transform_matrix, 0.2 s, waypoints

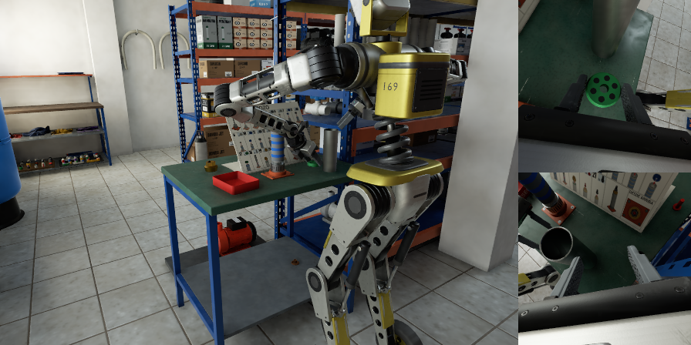R 397 -213 185, 41 49 -76, 77 -64 0, 68. L 344 -18 65, 10 -70 -71, -99 -14 0, 52. Base. Camera -651 853 426, 81 -50 -30, -53 -85 -2
right matrix: 0.492 0.766 0.415 0.397 0.585 -0.643 0.494 -0.213 0.645 0.000 -0.764 0.185; gripper: 0.068
left matrix: 0.100 -0.990 0.099 0.344 -0.698 -0.140 -0.702 -0.018 0.709 0.001 -0.705 0.065; gripper: 0.052
base: 0.000 0.000 0.000

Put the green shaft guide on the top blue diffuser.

right matrix: 0.454 0.816 0.357 0.395 0.642 -0.577 0.505 -0.208 0.618 0.000 -0.786 0.187; gripper: 0.082
left matrix: 0.109 -0.988 0.108 0.346 -0.697 -0.153 -0.701 -0.016 0.709 0.001 -0.705 0.080; gripper: 0.049
